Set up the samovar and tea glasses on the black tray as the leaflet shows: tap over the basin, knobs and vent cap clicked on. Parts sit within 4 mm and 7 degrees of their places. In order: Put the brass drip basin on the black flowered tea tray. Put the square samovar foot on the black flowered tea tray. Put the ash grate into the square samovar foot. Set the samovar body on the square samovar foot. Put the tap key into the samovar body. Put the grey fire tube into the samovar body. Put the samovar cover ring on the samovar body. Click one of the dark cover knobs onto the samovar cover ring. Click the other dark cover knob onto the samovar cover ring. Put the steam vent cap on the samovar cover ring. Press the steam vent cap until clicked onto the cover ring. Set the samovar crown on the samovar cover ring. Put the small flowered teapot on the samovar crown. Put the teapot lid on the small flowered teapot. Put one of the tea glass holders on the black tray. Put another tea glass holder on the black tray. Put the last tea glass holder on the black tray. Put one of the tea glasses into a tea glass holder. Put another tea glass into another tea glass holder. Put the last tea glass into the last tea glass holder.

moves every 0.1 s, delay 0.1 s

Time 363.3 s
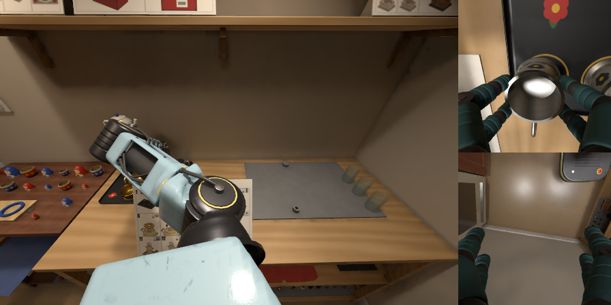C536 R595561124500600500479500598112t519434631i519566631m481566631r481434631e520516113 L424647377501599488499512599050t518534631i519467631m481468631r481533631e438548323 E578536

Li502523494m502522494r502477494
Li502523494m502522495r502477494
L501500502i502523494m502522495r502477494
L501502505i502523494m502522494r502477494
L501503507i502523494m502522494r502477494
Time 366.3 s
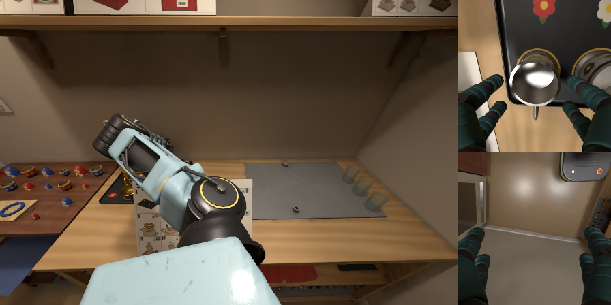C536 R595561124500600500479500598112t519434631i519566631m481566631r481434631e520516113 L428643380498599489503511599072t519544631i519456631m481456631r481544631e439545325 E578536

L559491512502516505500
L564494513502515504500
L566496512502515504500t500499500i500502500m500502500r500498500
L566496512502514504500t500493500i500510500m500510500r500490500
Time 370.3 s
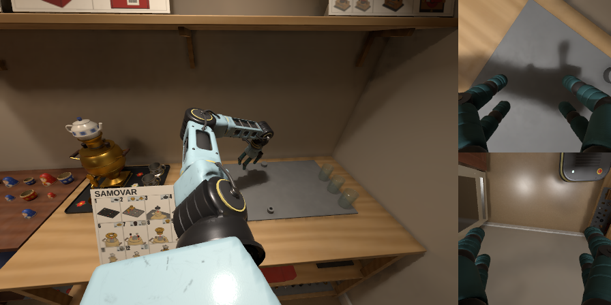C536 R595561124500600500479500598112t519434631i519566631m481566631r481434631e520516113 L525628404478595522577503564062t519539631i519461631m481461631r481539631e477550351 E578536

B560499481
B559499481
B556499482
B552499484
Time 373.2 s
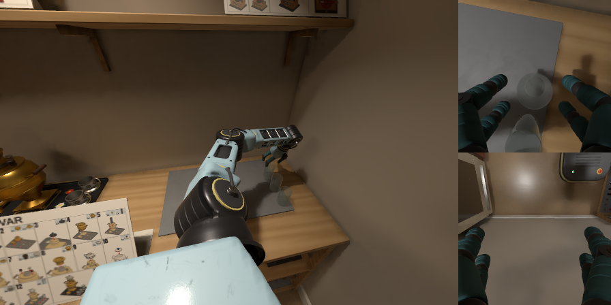C536 R594561124500600500479500598112t519434631i519566631m481566631r481434631e519516113 L558629409484591538593500538062t519539631i519461631m481461631r481539631e500567352 E578536

L500516499501501499500
L500524499
L499527499
L499525500
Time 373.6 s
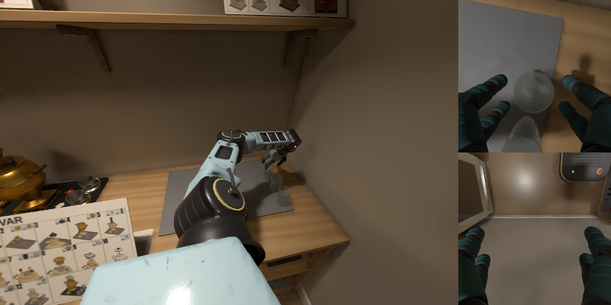C536 R594561124500600500479500598112t519434631i519566631m481566631r481434631e519516113 L558635409485591538593500537062t519539631i519461631m481461631r481539631e501568351 E578536

L499521500
L499513500
hold
L499501499
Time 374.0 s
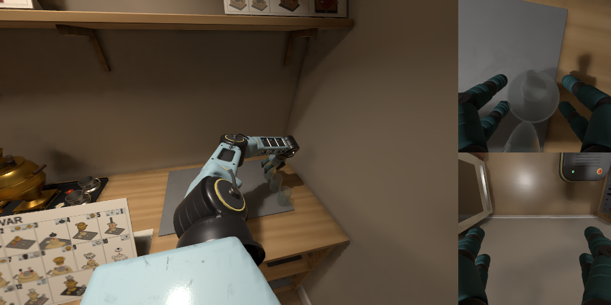C536 R594561124500600500479500598112t519434631i519566631m481566631r481434631e519516112 L558642409485591538593500537062t519539631i519461631m481461631r481539631e502571350 E578536

Lt500494500i500506500m500506500r500494500
Lt500488500i500512500m500512500r500488500
Lt500488500i500512500m500512500r500488500
Lt500489500i500512500m500512500r500488500
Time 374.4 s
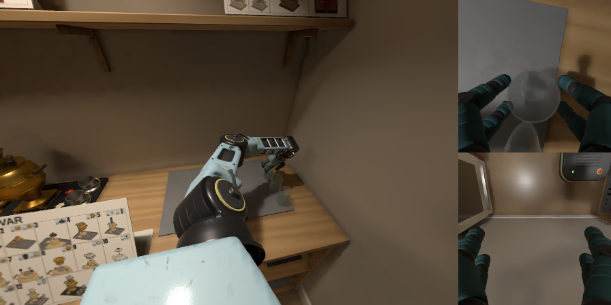C536 R594561124500600500479500598112t519434631i519566631m481566631r481434631e519516113 L558642409485591538593499537048t519532631i519467631m481467631r481533631e502571350 E578536

Lt500498499i500504499m500503499r500496499
Lt500492498i500514497m500512497r500489497
Lt500486495i500523493m500522493r500480493
Lt500485496i500524493m500523493r500478493
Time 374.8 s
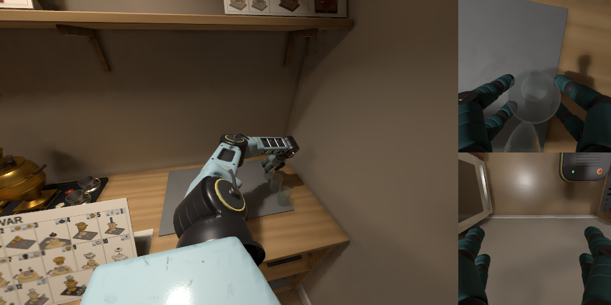C536 R594561124500600500479500598112t519434631i519566631m481566631r481434631e519516113 L558642409485591538593499537043t519529631i519470631m481471631r481528631e502571350 E578536

L499497499
L499490499i500524493r500480494
L499483499
L499477499
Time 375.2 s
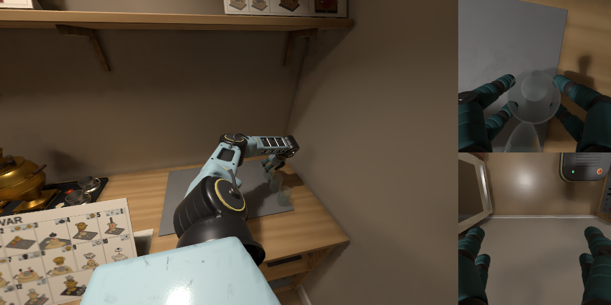C536 R594561124500600500479500598112t519434631i519566631m481566631r481434631e519516112 L558640409485591538593499537042t519528630i519470631m481471631r481527631e502571350 E578536

L499475499
L499481500
hold
hold
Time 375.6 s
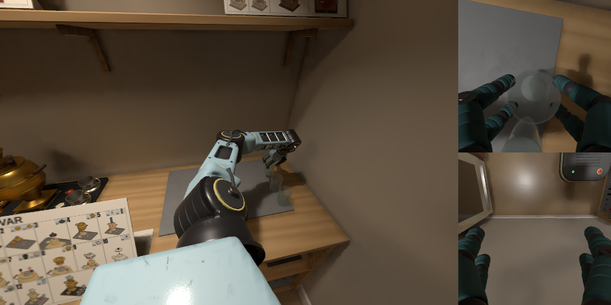C536 R594561124500600500479500598112t519434631i519566631m481566631r481434631e519516113 L558633409485591539593499537042t519528630i519470631m481471631r481527631e500568351 E578536

hold
hold
B498500500
B491500500
B482500500
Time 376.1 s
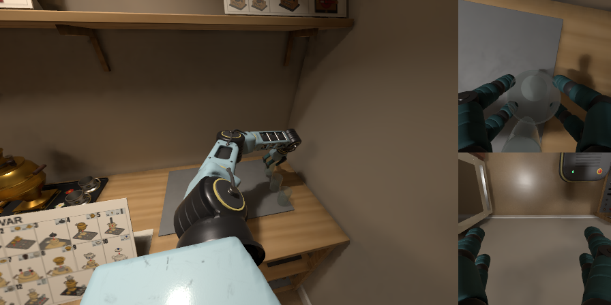C536 R594561124500600500479500598112t519434631i519566631m481566631r481434631e519516112 L558633409485591538593499537042t519528630i519470631m481471631r481527631e500568351 E578536

B472499500
B463499500
B455499500
B448499500
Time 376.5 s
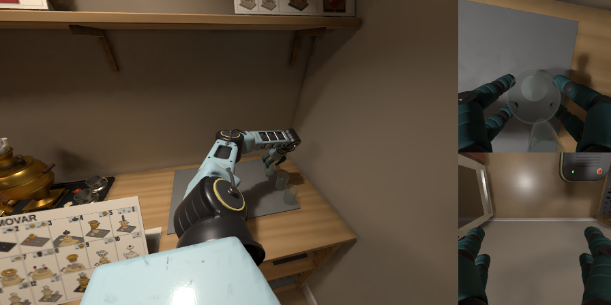C536 R594561123500600500479500598112t519434631i519566631m481566631r481434631e517516112 L557633409485591538593500537042t519528630i519470631m481471631r481527631e498568351 E578536

B442499500
B437499499
L499498499 B434498499
B433498500
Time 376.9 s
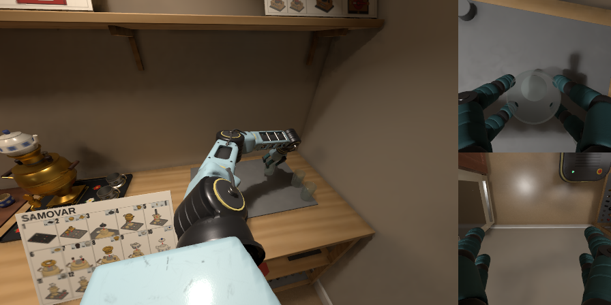C536 R594561123500600500479500598112t519434631i519566631m481566631r481434631e518516112 L557633409485591538593500537042t519528630i519470631m481471631r481527631e499568351 E578536

B432499500
B433499500
B436498500
B440499500
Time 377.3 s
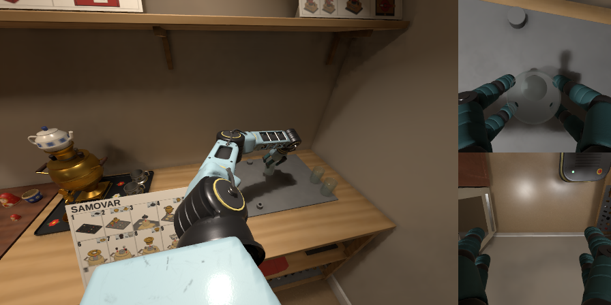C536 R594561124500600500479500598112t519434631i519566631m481566631r481434631e520516113 L558633410485591538593499537042t519528630i519470631m481471631r481527631e501568352 E578536

B444499499
B451499499
B458499500
B467499500
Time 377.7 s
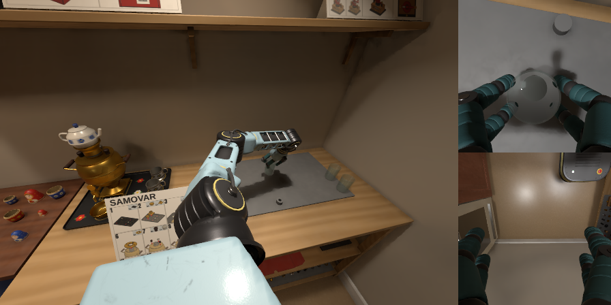C536 R595561124500600500479500598112t519434631i519566631m481566631r481434631e520516113 L558633410486591538593499537042t519528630i519470631m481471631r481527631e502568351 E578536

B476499500
B485500500
hold
hold
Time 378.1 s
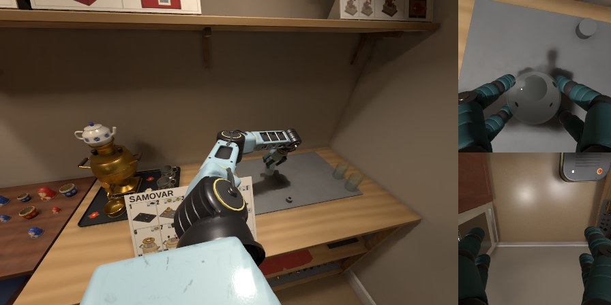C536 R595561124500600500479500598112t519434631i519566631m481566631r481434631e521516113 L559633410486591538593499537042t519528630i519470631m481471631r481527631e502568352 E578536

hold
hold
hold
hold
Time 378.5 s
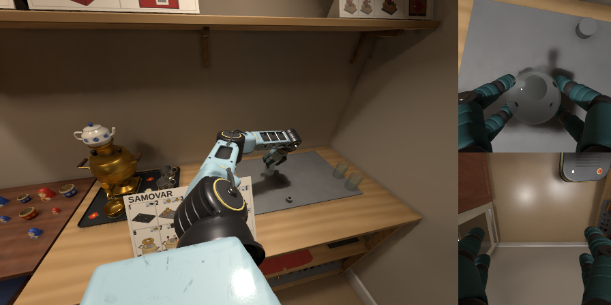C536 R595561124500600500479500598112t519434631i519566631m481566631r481434631e519516112 L558633409485591538593500537042t519528630i519470631m481471631r481527631e500568351 E578536

hold
hold
L498499499
L489494499500499500500
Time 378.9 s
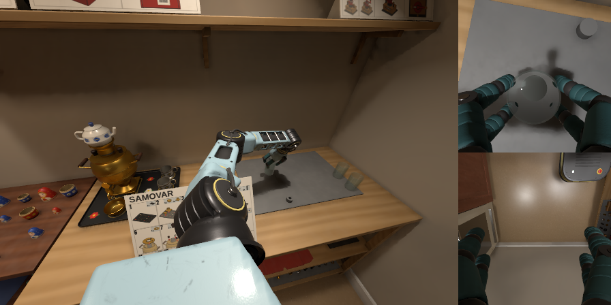C536 R594561124500600500479500598112t519434631i519566631m481566631r481434631e520516113 L558633409485591538593499537042t519528630i519470631m481471631r481527631e501568351 E578536

L477489499
L461487500500497500500
L447487501500496500500
L438489501499495500500
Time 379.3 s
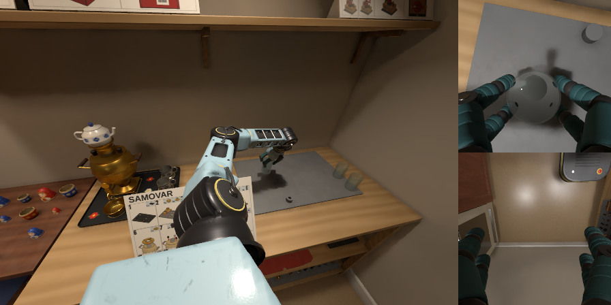C536 R594561124500600500479500598112t519434631i519566631m481566631r481434631e519516112 L552630409485591538592499538042t519528630i519470631m481471631r481527631e494564352 E578536

L433491500499495500500
L431492499498495500500
L430492500499495501500
L429493500499495501500
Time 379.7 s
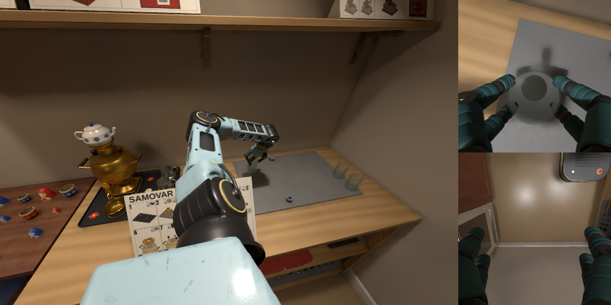C536 R595561124500600500479500598112t519434631i519566631m481566631r481434631e520516112 L531628410483591538590499543042t519528630i519470631m481471631r481527631e479551351 E578536

L429493500499495500500e467466482
L429494500498495500500e469472481
L430494500498495500500e471476480
L430495500499495500500e474479480
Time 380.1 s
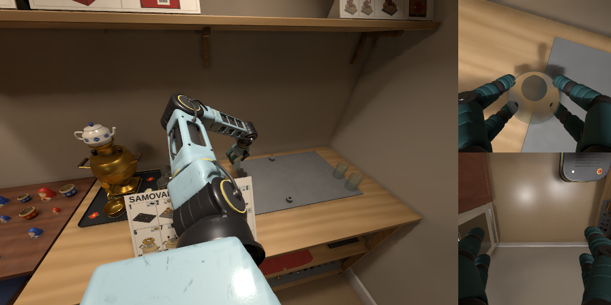C536 R595561124500600500479500598112t519434631i519566631m481566631r481434631e520516113 L510626410481591536588499547042t519528630i519470631m481471631r481527631e467539345 E578536

L430495500499495500500
L430495500499495500500
L430495500499495501500
L430496500500495501500
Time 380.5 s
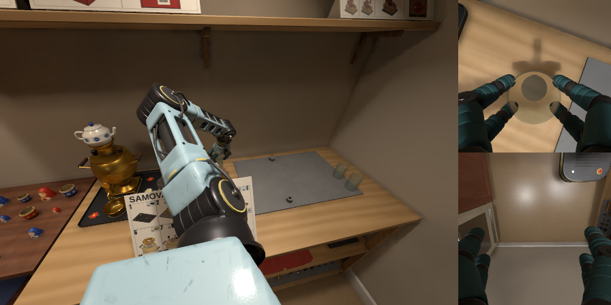C536 R595561124500600500479500598112t519434631i519566631m481566631r481434631e520516113 L483624410480592534585500553042t519528630i519470631m481471631r481527631e459532338 E578536

L431497500500496501500e480497483
L431497500500496500500e479501484
L431497500499496500500e480504485
L430497500500495501500e481507487
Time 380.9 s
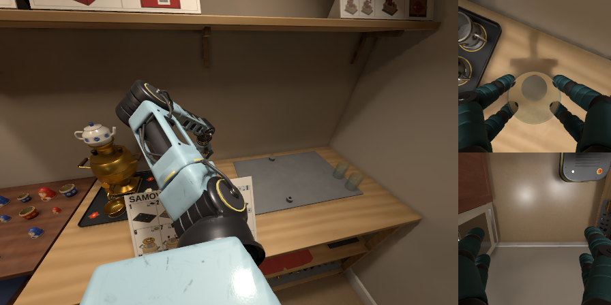C536 R595561124500600500479500598112t519434631i519566631m481566631r481434631e520516113 L459623410478592532582500557042t519528630i519470631m481471631r481527631e452530332 E578536

L431498500500495501500
L431499499500495501500t499487497i501524492m501522493r501480494
L432499499499495500500
L434500500499495500500
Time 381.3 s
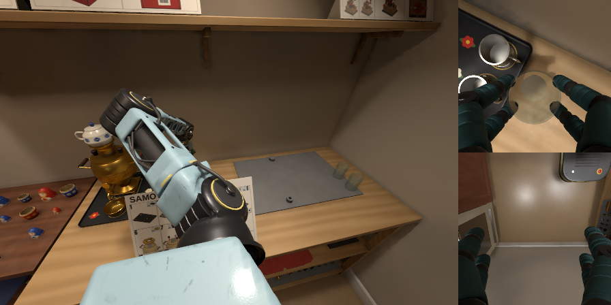C536 R595561124500600500479500598112t519434631i519566631m481566631r481434631e520516113 L436623411476592530579500561042t519528630i519470631m481471631r481527631e446533328 E578536

L438502500500495501500
L448505500500496501500
L461506499500497501500
L477505499
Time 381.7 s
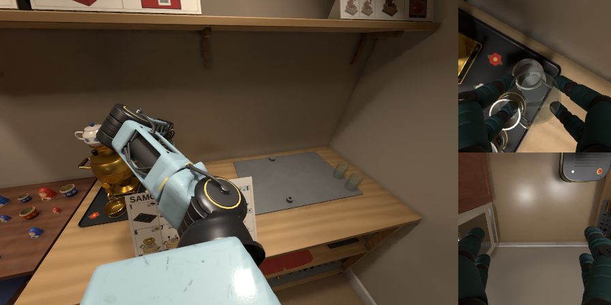C536 R595561124500600500479500598112t519434631i519566631m481566631r481434631e520516113 L414624410475593528575501566042t518528630i519471631m481472631r481527631e442541327 E578536

hold
L498500500
hold
hold
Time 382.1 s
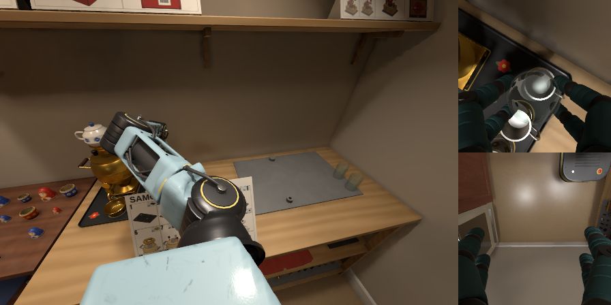C536 R595561124500600500479500598112t519434631i519566631m481566631r481434631e520516112 L408626410474593528574501567042t518528630i519471631m481472631r481527631e441545327 E578536

hold
hold
L501499500
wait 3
L502500502501500500500
L503502505502500500500
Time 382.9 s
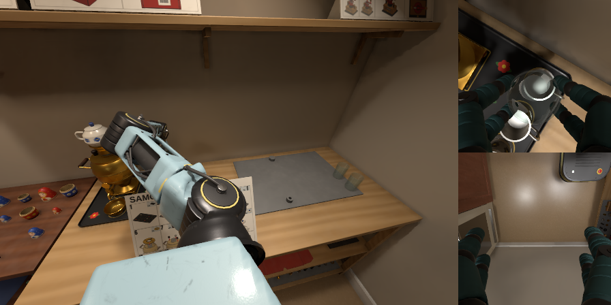C536 R595561124500600500479500598112t519434631i519566631m481566631r481434631e520516113 L408626411474592528574501567042t518528630i519471631m481472631r481527631e441545327 E578536

L504503507503500500500
L504504507
L503508504502500500500
L502512502
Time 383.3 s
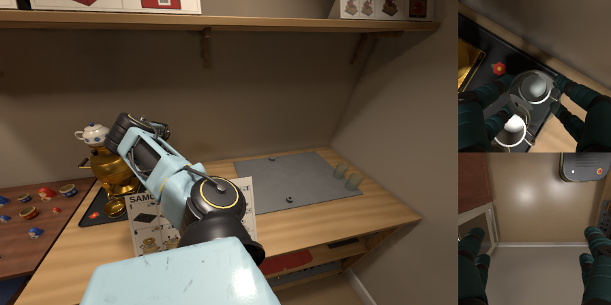C536 R595561124500600500479500598112t519434631i519566631m481566631r481434631e520516113 L409627413474592530574500567042t518528630i519471631m481472631r481527631e442546328 E578536

L501516500
L500519499
L501521500
L501521500e501517502
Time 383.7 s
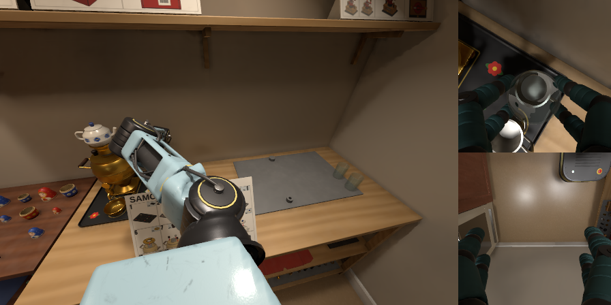C536 R595561124500600500479500598112t519434631i519566631m481566631r481434631e520516113 L410633413474591531574499567042t518528630i519471631m481472631r481527631e443549330 E578536

L500518499
L500515499
hold
L501504500
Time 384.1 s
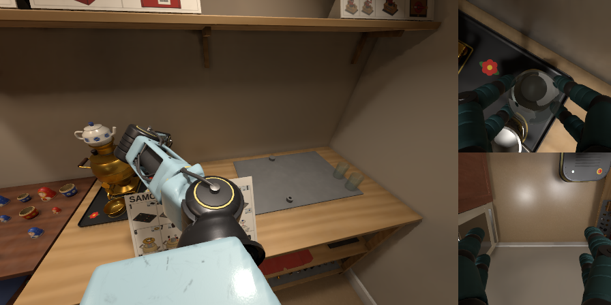C536 R595561124500600500479500598112t519434631i519566631m481566631r481434631e520516113 L410639413474591531574499567042t518528630i519471631m481472631r481527631e443554330 E578536

hold
hold
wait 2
Lt500493499i500512497m500511497r500490498
Lt500499500i500499500m500500501r500501500
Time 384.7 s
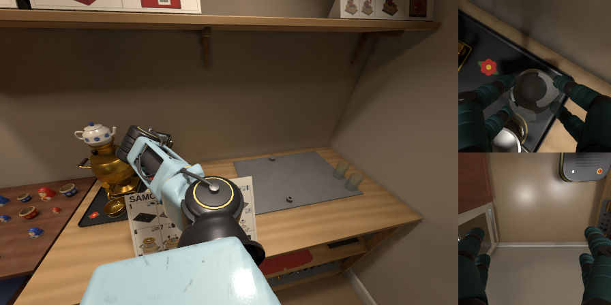C536 R595561124500600500479500598112t519434631i519566631m481566631r481434631e520516113 L410640413474591531574499567042t518528630i519471631m481472631r481527631e443555331 E578536

Lt500502500i500498500m500498500r500502500
Lt500504500i500496500m500496500r500504500
Lt500509500i500492500m500491500r500510500
Lt500510500i500490500m500490500r500512500
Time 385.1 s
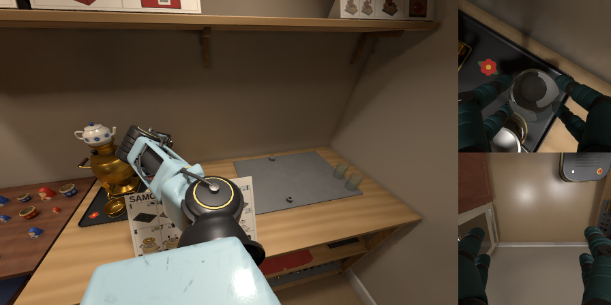C536 R595561124500600500479500598112t519434631i519566631m481566631r481434631e520516113 L410640413474591531574499567048t518532631i519467631m481468631r481531631e443555331 E578536

Lt500507500i500494500m500493500r500508500
Lt500502500i500498500m500497500r500503500
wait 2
L500494499
L500483499
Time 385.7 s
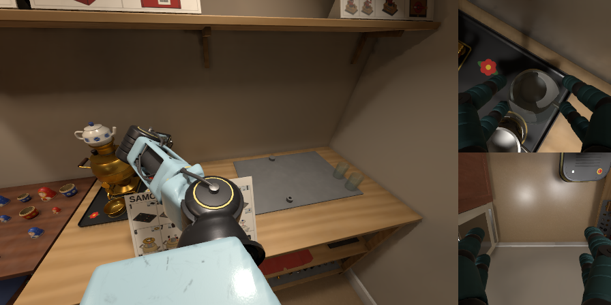C536 R595561124500600500479500598112t519434631i519566631m481566631r481434631e520516113 L410640413474591531574499567063t518539631i519460631m481461631r481539631e443555331 E578536

L506473499500501500500
L517469498500503500500
L532472496500505500500
L547477495500507500500
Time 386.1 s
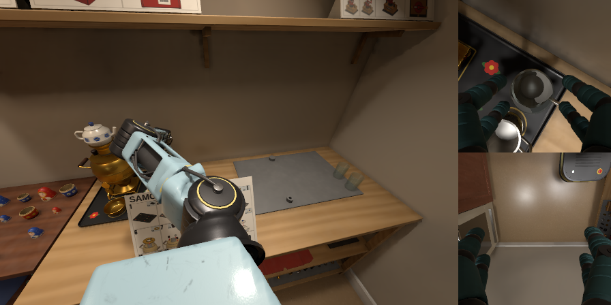C536 R595561124500600500479500598112t519434631i519566631m481566631r481434631e520516113 L412633413474591531575499566062t518539631i519461631m481461631r481539631e442549329 E578536

L558483495500508500500
L565488495499509500500e509471499
L567491494499510499500
L567493494499510499500
